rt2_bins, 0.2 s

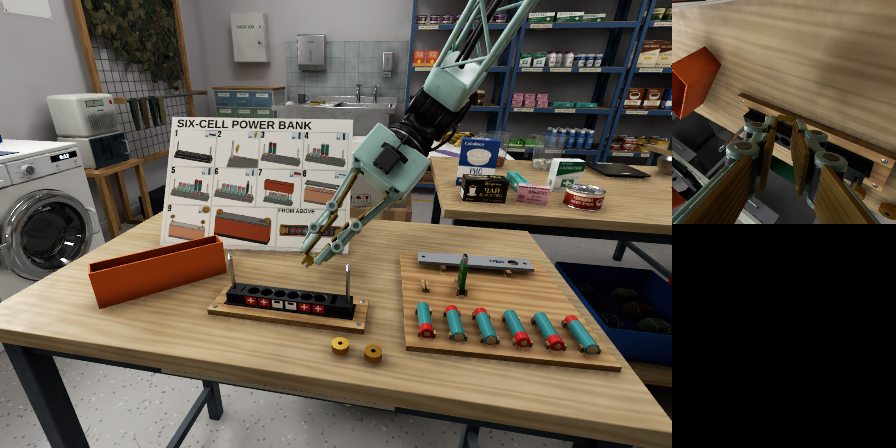R 687 -661 75, 56 51 -66, -82 24 -51, 17. Base. Camera 552 -119 363, 17 -90 -40, -98 -19 1

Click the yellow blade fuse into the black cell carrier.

0 133 133 130 106 124 144 255 128 128 128
